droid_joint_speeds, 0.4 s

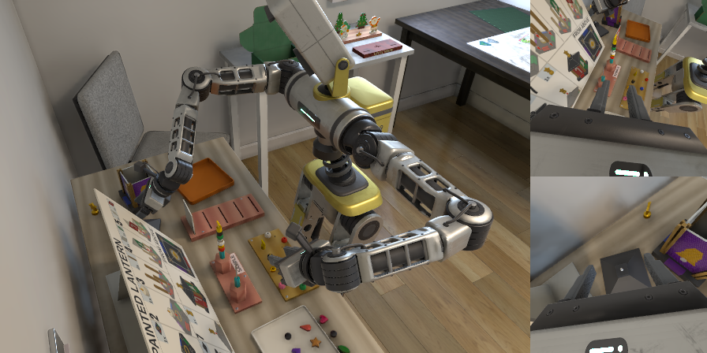R joints 97 13 -121 79 -127 69 108, 618 -122 107, 64 -31 -70, -43 -90 0, 86. L joints 21 94 -19 97 -33 78 -80, 379 341 262, 13 -80 -58, -99 -16 0, 32. Torso joints 469. Base. Camera 678 885 1003, -34 -69 -64, -89 45 -1

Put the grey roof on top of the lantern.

[-0.05, 0.02, -0.03, 0.01, -0.08, -0.12, -0.04, 0.22, 0.00, 0.00, 0.00, 0.00, 0.00, 0.00, 0.00, 0.71, 0.000, 0.000, 0.000, 0.000]
